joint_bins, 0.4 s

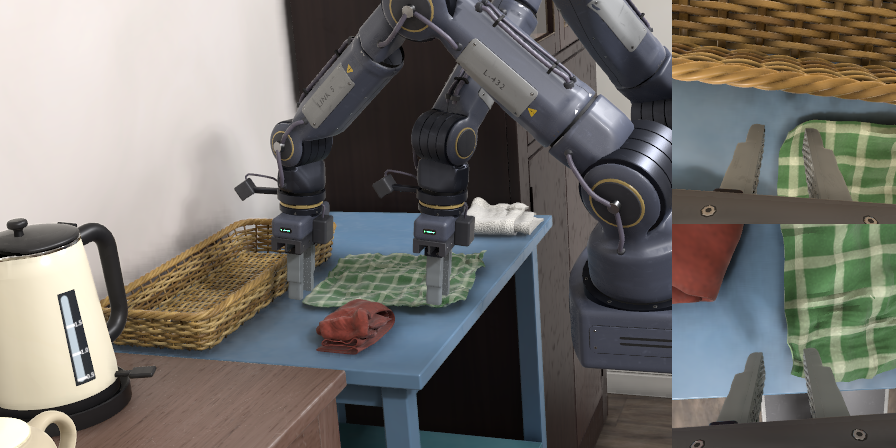R joints -56 55 -6 97 -20 42 66, 351 137 817, 12 -1 -99, 4 -100 2, 29. L joints -14 48 -10 85 -18 44 21, 563 144 817, 12 -2 -99, 3 -100 2, 29. Torso joints 450. Base. Camera -159 1558 1337, 41 -88 -26, -91 -39 -10

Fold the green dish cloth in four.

131 137 126 131 125 116 127 67 130 137 127 129 128 118 131 66 128 128 128 128
